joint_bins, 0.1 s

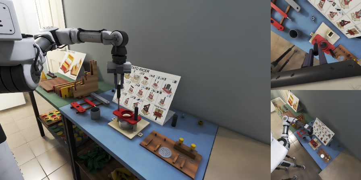R joints -43 104 79 127 -108 -90 -121, 581 -142 223, 0 0 -100, 59 -81 0, 17. Torso joints 639. Base. Camera 66 -458 456, 85 37 -38, 42 -91 6

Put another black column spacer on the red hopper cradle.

128 126 132 130 133 131 127 0 128 128 128 128
